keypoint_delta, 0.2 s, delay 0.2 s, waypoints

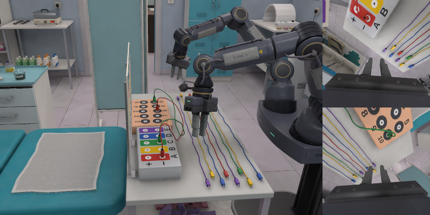R 78 492 1429, -11 95 28, -91 -21 35, 22. L 130 486 837, -6 95 -31, 80 23 55, 22. Base. Camera 672, 0 43 90, 100 -1 0

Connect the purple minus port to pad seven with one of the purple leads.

R517582523518440610511449583 L518595532538441396524451424 B500500500
